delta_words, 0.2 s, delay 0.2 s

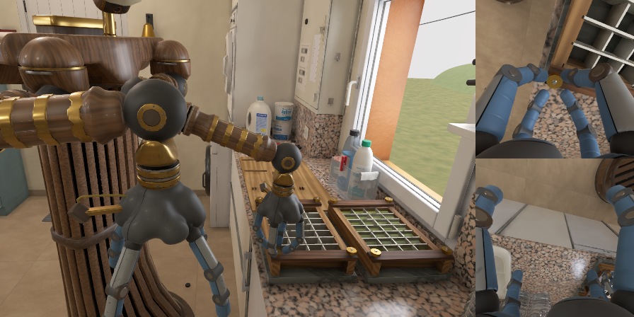R -105 374 411, 0 100 0, 45 0 89, 195, tips 0 -110 179, 109 0 179, 0 109 179, -109 0 179. L 140 572 789, 0 100 0, 37 0 93, 35, tips 0 27 178, 28 -1 178, 0 -27 179, -27 0 178. Base. Camera 697, 1 35 94, 100 -4 0

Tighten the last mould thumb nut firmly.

R right 0 tipaway 0r500500500 L up 74 open 1t500500500i500500500m500499500r500501500 B500500500
